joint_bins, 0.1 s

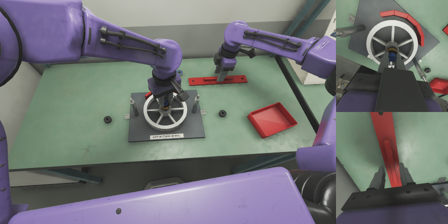R joints 101 50 63 81 -54 -87 -31, 575 -325 41, 0 0 -100, -99 10 0, 40. L joints 141 -14 40 95 -5 -57 85, 430 -50 107, 0 0 -100, 29 -96 0, 20. Torso joints 718. Base. Head -9 61. Camera 116 -11 596, 48 -8 -88, -16 -99 0

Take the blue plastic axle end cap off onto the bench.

138 127 123 138 132 127 164 109 129 129 129 128 129 126 128 0 128 128 128 128 128 128
